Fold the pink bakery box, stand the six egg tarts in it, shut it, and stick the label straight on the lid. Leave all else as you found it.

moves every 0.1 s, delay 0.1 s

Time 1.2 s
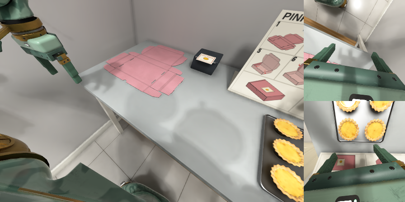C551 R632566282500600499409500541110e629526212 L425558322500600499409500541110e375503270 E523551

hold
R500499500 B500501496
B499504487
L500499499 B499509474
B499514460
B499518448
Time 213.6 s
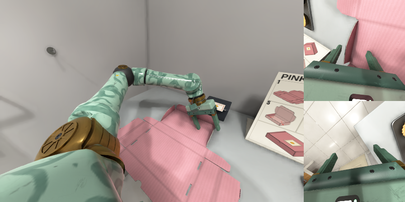C531 R634574180499600500458500591110e586534129 L564588331538586466436551558074e471534357 E565531

L503463497500500500500
L499467498
L499485499
hold
hold
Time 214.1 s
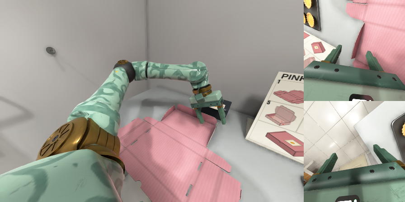C531 R634573180499600500458500591110e585534128 L565577330537587466436550558074e473529355 E565531

L499500500
Le499495498
Le501486496
Le501481495
Le500479494
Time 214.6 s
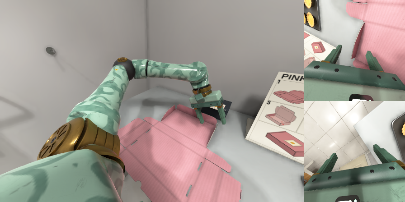C531 R634574180499600500458500591110e585534128 L565577330537587466436550558074e473527355 E565531

Le502478493
Le503478492
Le503482493
hold
hold
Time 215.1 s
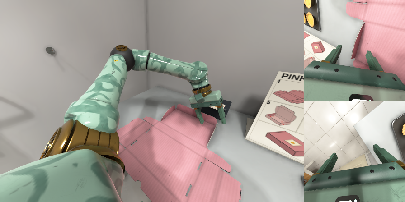C531 R634574180499600500458500591110e585534128 L565577330537587466436550558074e473516351 E565531

hold
hold
hold
Re499494500
Re497488499
Re496483499
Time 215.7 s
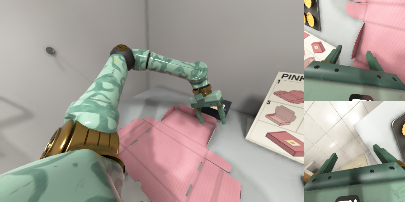C531 R634574180499600500458500591110e585533128 L565578330537587466436550558074e474516351 E565531

Re495481500 Le499500500
Re495480502
R499499500e494478502
Re494478503
Re494479504
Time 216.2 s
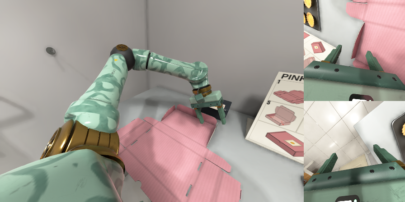C531 R634574180499600500458500591110e583524129 L565578330537587466436550558074e474516351 E565531

R499500500e495478507
Re494476509
R499499500e493475510
Re495482508
hold
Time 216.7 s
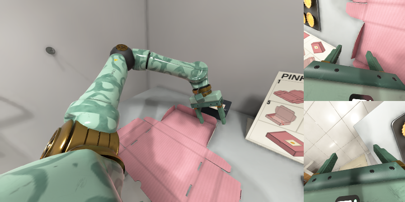C531 R634574180499600500458500591110e580511132 L565578330537587466436550558074e474516351 E565531

hold
hold
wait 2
R499494499e501503497 L499494499e500491497
R499485499e501501494 L499485499501500499500e499479494
R498476499501500499500e500495494 L498475499e499470491
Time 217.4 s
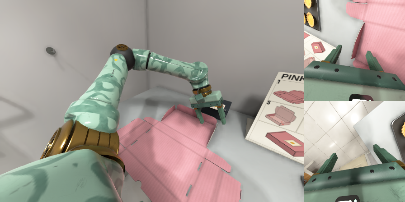C531 R634573180499600500458500591110e579510133 L565578330537587466436550558074e474515351 E565531

R498471499e499490497 L498470499e500467491
R499470499e499489499 L498470500e500469491
R500473500e499488501 L500474500e501473492
R500480500e499489502 L500480500e501478494
R500482500e500490502 L500482500e501481496
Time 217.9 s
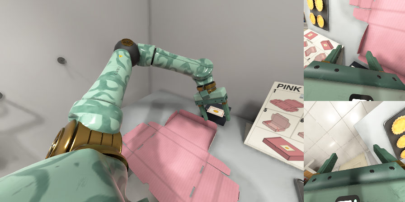C531 R640571182500600501458500591110e585517134 L571575333537587467436550559074e479511349 E565531

R500480500e500489503 L500480500e501479496
R500481500500500500500e500489503 L500481500500500500500e503479495
R500489500e501494503 L500489500e504483496
R501498500e502502502 L501498501500500501500e504493499
R501501500e503504501
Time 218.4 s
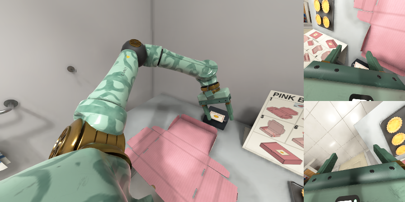C531 R645574185500600500458500591110e590523138 L576577335537587467436550559074e486512349 E565531

R500500500500500500500 L500500500
R499498500500500500500
hold
B500499502
B497496511
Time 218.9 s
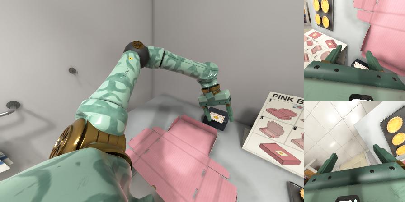C531 R646575185499600500458500591110e591526138 L577579336536587467436549559074e487513350 E565531

B494491527
B490485544
B487479558
B485475567
B485474571
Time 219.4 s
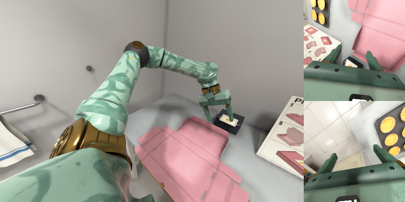C531 R646575185499600500458500591110e591526138 L577579336536587467436549559074e487513349 E565531

B485474571
B486476565
B488480555
B491486542
B495491526
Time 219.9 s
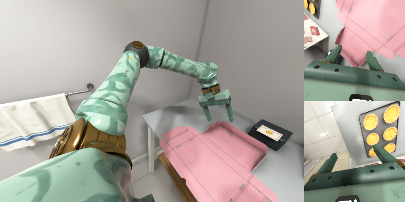C531 R646575185499600500458500591110e591526139 L577579336537587467436549559074e487513350 E565531

hold
hold
hold
hold
hold
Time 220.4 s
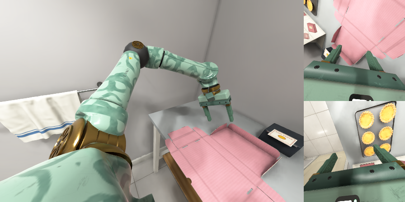C531 R646575185499600500458500591110e591526138 L577579336536587467436549559074e487513350 E565531

hold
hold
E487501
E461505
E427509
E394514
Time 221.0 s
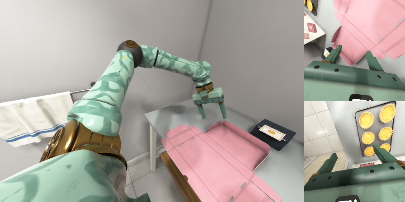C531 R649575197499600500451500587110e598525146 L568579341539587470431549554074e477513348 E560531

E371516
E362518
E370517
E391514
E426509
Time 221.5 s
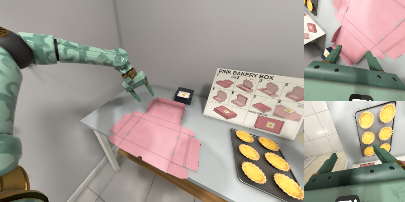C536 R637573293499600500408500540110e627523222 L485577360549587499413549501074e409511310 E523536

hold
hold
hold
hold
hold
hold
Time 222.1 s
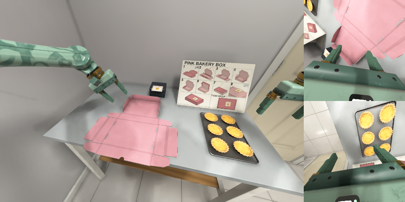C537 R622573319500600499402500521110e626523246 L460576354549587509414549484074e394510291 E512537

R496499501500500500494 L500501497501502501505
R479499509502500500500 L500508488504513504500e494509500
R459499518504500499492 L500515478507525507507e491512499
R447499523505500498500 L499519472509532509500e493511500
R446499523506500499494 L500519472510533510504e495508500
R448500523506500499500 L500520471509532510500e497505500
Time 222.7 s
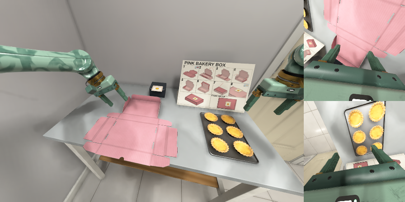C538 R608572325501600504402500521098e622521252 L460581347543590503410542515083e392514291 E512537

R448499523506500499494 L500519472509532510504
R447499523505500499500 L500519472509532509500
R447499523505500500494 L500519473509533509504
R447499523506500500500 L500519472509533510500
R447499523506500499494 L499519473509532510505
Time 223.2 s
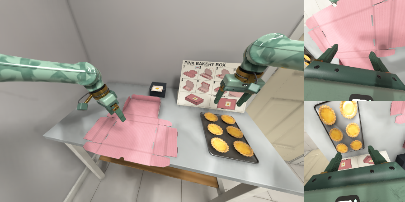C537 R581572337503599513402500521080e610518265 L460592333527596498431521569095e391516291 E512537

R447499523506499499500 L499519473510532509500e501503502
R447499523506499499494 L500519474510532509504e502505504
R448501523506500499500 L500518474509532510500e504505506
R450504523506500499494 L500518474509532510504
R452510522506500499500 L500519475509532510500
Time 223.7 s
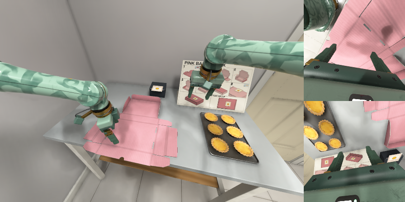C537 R553573350505597522402500521068e592517277 L460602319511599505480498598104e392517293 E512537

R455517520506500499494 L501517476509530509500
R459526519506500499500e464515514 L501510485506520505500
R462533518506500499494e464519513 L501503494
R463538518506500499500e464524511
R464540517506500499494
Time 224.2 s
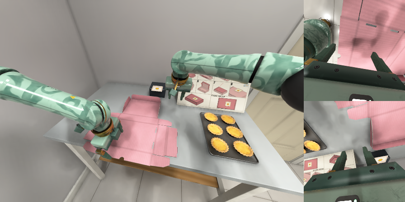C537 R530583360507595531402500521050e571524286 L460609310503599514522486597108e396518296 E512537

R465540517506500499500
R467537516506500499500
R479524510
R493509504
hold
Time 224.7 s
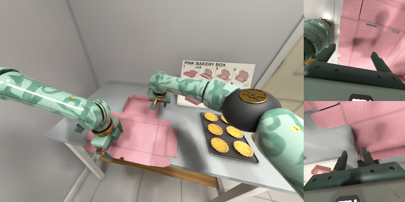C538 R513602368509592539402500521044e552539289 L460609310503599514521486597108e396518296 E512537

L500500499
hold
hold
R500510500 L500511499500499501500e503509506
R499521500500499500500 L500522498
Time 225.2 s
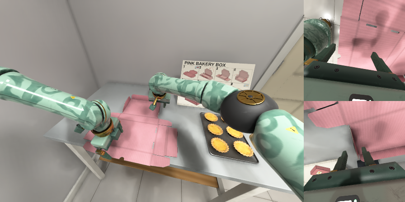C538 R513602368509591539402500521044e552539289 L460609310503599514521486597108e396518296 E512537

R498528500 L500522499500499500500
R498526500501499500495 L500513500
R499515499 L500507499
R500505499 L500506499
L500505499
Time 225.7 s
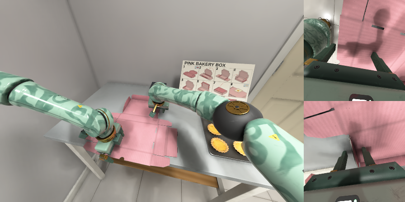C538 R512614368508591540402500520044e550546289 L460617310503599514520486597108e398524299 E512537

R500500500 L500507500499500500495
R500500501500500500495 L500507501
L500507500498500500495
R500500500499500500495 L500507500498500500495
L500507499497500501495
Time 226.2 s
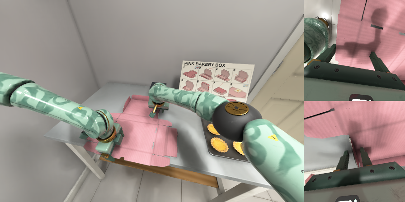C537 R513614369508591540402500520034e549547290 L460618312503599517520483597099e397524300 E512537

R500499500500500500495
R500500501 L500507499496500501495
R500500501500500500495
hold
R500500501500500500495
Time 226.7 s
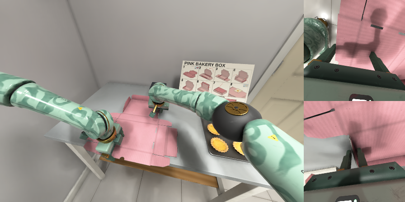C537 R513614369508591540402500520019e549547290 L460618312503598518520482596098e398524300 E512537

hold
R500500501500500500496
hold
R500500500500500500497
hold
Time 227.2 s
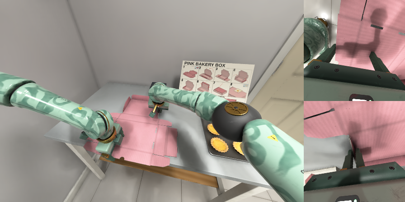C537 R512614369508591540402500520010e549547290 L460618312503598518520482596098e398524300 E512537

R500500501500500500497
hold
hold
L500507499496500500505
hold
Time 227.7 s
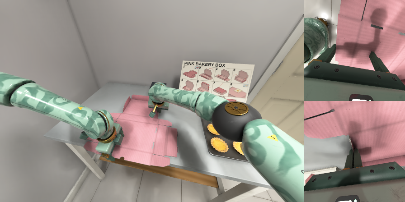C537 R512614369508591540402500520002e549547290 L460618312503598517520482596097e398524300 E512537

R500500501500500500505
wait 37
R501501501
hold
hold
L499505499487500503504
L499502500478500505500e513496508
L499500502472500506500
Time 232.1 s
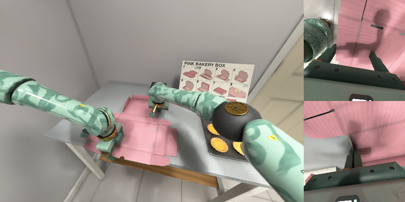C537 R512614369508591540402500520002e549547290 L460617312502600510520490597095e398523301 E512537

L500500504471500506504
L501501506471499506504
R499501501 L501503506474499505504
L501506504482499503504
R500501501500500500500 L499503500506500499510
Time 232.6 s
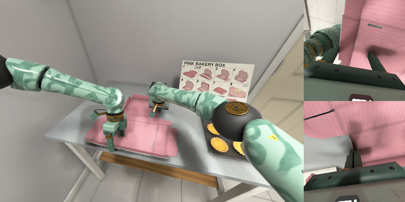C537 R513613369508591540402500520002e549547290 L460612314493595469520532593083e407521305 E512537

L499505498511500498505
hold
hold
hold
L500508500504500499507
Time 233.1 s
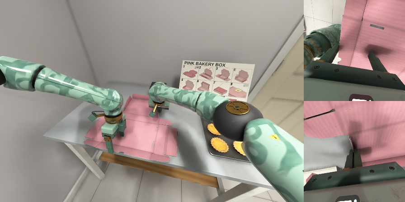C537 R513613369509591541402500521002e550546290 L460612313494597477521524595089e406520303 E512537

L500512498508501498512
L499515497512501497500e489508497
L500517498514500496500
L500517498514500496500
L500516499512501497500
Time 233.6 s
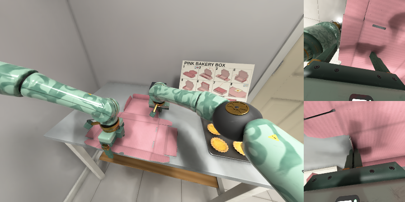C537 R514613369509591541402500521002e550546290 L460615312499600499521501598100e402520301 E512537

L500514500509501498500
L500513500506501498497
L500511500502501499500
L500510500498501500495
L500510500497501500495
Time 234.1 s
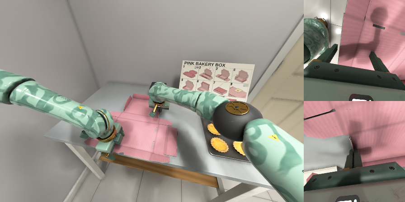C537 R513613369509591541402500521002e550546290 L460618313504598518521481596095e399522300 E512537

L500510499497501500495
L500510499496501501495
L500510497495501501496
hold
L499510496
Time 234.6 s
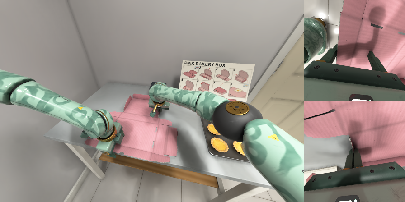C537 R513613369509591541402500521002e549546290 L460618314504598520521479596087e399523300 E512537

hold
hold
L499507499487500503496
L500504501480500505493e515496508
L500503502477500505494
L500503502478500504493
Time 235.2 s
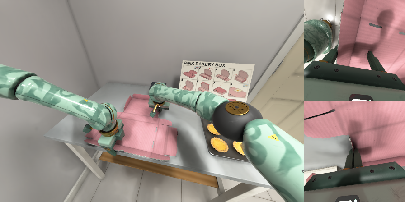C537 R513613369509591541402500521002e549546290 L460616314501600506522494597079e401521301 E512537

L500504503478500504494
L500504503479500505493
L500504504479500505493
L501505504480500504493
L501506505482500504494e518520514
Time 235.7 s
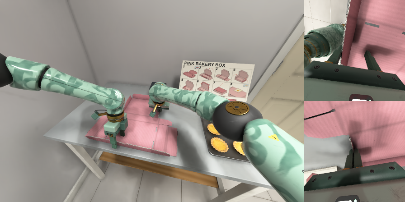C537 R513613369509591541402500521002e549546290 L461613317494597475521526594061e408520305 E512537

L501506504484500503493e516522513
L501507505486500503500e514521511
L501508504488500502496e514516509
L501509504491500501500e512516508
L500509502493500501500e509513506
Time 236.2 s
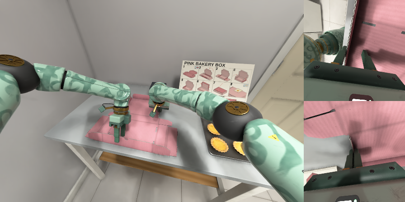C537 R513613369509591541402500521002e549546290 L462612319489588455519547586046e415526310 E512537

R497502500 L500509502495500501500e505512504
Le503510503
hold
hold
L499507497499500499525
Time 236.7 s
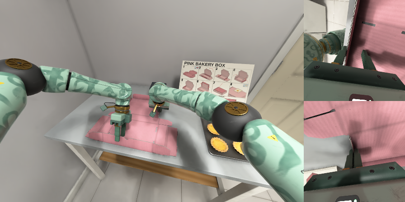C537 R513613370509591541402500521002e549547290 L462612320488586451519551584045e417529311 E512537

L498504492501500499538
L497504489506500498500
L498509493513500497529
L498511496515500496500
R499503503499500500500 L500504502499500500500
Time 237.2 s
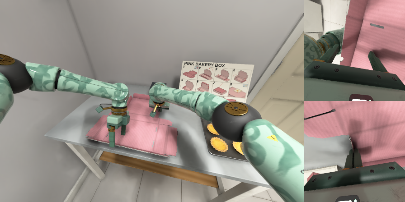C537 R514613370510590542402501522002e549547291 L461610316490589456519545587090e412526309 E512537

hold
hold
L500504501499500500493
hold
L500504499
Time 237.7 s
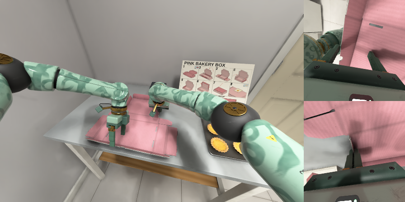C537 R513613370510591541402501522002e548547289 L461609316490590457519545587085e412525308 E512537

L500501499499499499508
L501494500501494499500
L502488504505487499500
L503489509509478498496
L504495513513470497493
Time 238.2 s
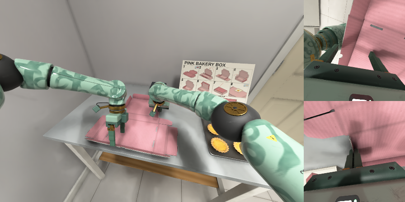C538 R514613370510591541402501522002e549547289 L462606316496592460508540591090e409523306 E512537

L504500515514467496500
L504502516515466496496e479496486
L504502516515466496500e481498487
L503502516515466496497e488494489
L503502516515466496500e494489491
